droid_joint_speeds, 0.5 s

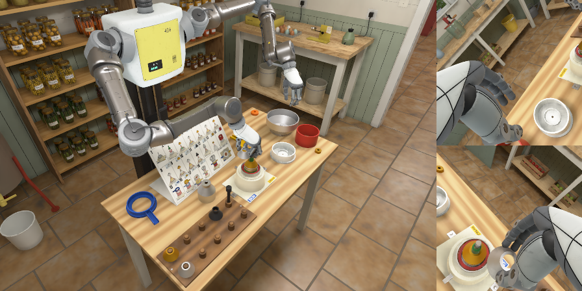R joints 55 29 -67 107 42 -77 66, 586 33 223, -24 6 -97, 91 35 -21, 40, tips 14 21 134, 26 75 135, 7 79 135, -11 45 64. L joints 49 95 -79 125 49 -26 43, 542 408 282, 0 0 -100, -91 41 0, 42, tips 14 -21 134, 26 -80 135, 7 -80 135, -11 -44 71. Torso joints 869. Base. Camera 1123 -688 971, -54 56 -63, 72 69 -1

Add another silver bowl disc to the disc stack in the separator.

[0.03, -0.23, -0.06, -0.18, -0.09, 0.03, 0.08, 0.76, 0.000, 0.000, 0.000, 0.000, 0.000, 0.000, 0.000, 0.000, 0.000, 0.000, 0.000, 0.000, 0.00, 0.00, 0.00, 0.01, -0.01, -0.01, 0.01, 0.59, 0.000, 0.000, 0.000, 0.000, 0.000, 0.000, 0.000, 0.000, 0.000, 0.000, 0.000, 0.000, 0.001, 0.000, 0.000, 0.000]
